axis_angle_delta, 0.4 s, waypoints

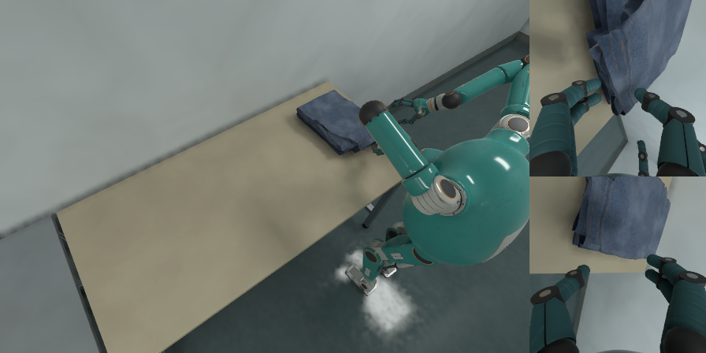R 437 -197 178, 65 30 -69, 64 27 72, 80, tips 0 -49 145, 12 48 147, -12 48 147. L 409 -49 106, 69 -28 -67, 62 -24 75, 47, tips 0 33 145, 12 -31 147, -12 -31 147. Base. Camera -20 960 1195, 43 -35 -83, -59 -81 3

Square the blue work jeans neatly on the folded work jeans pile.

right position: 0.0 0.0 0.0; gripper: 8.0; thumb: 0.0 0.0 0.0; index: 0.0 0.0 0.0; middle: 0.0 0.0 0.0
left position: -0.3 0.3 0.0; rotation: 0.41 0.88 -0.24 1.7; gripper: 4.6; thumb: 0.0 0.0 0.0; index: 0.0 -0.1 0.0; middle: 0.0 -0.1 0.0
base: 0.0 0.0 0.0
